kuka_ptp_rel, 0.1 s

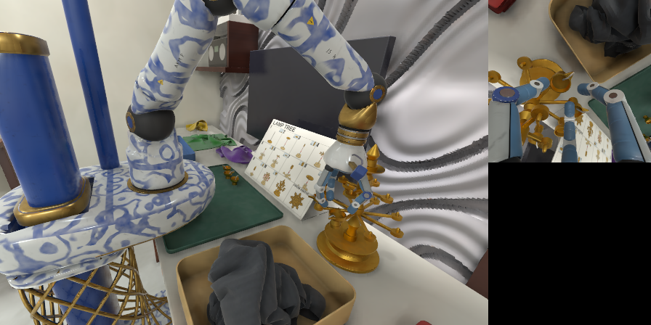R joints 71 38 42 99 -29 58 -131, 411 -302 975, -5 3 -100, -39 92 5, 43, tips 0 -44 146, 19 12 147, -20 11 147. Torso joints 574. Base. Camera -2 -592 1255, 45 80 -39, 88 -48 4

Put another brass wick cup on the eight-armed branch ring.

PTP_REL {A1 0.03, A2 -3.42, A3 0.19, A4 4.65, A5 1.53, A6 -2.78, A7 4.37}
GRIP(43.0)
